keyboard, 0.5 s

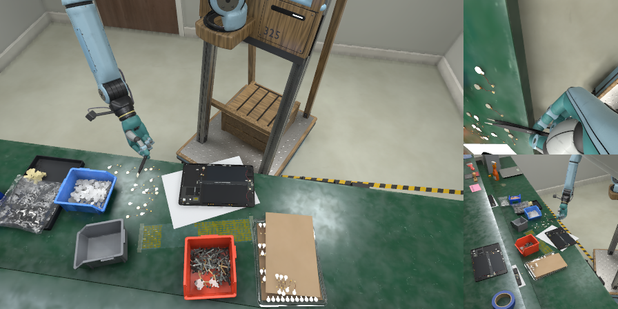R -252 763 554, 66 8 -75, -10 99 1, 0, tips 15 39 124, 16 55 126, 7 44 73, -10 40 64, -21 39 58. Camera 765, 4 80 59, 100 -4 0

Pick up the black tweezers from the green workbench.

> d1 r18 w1 i4 q2 thumb 0 2 0 index 0 -1 0 middle 0 0 -1 little 0 0 -1
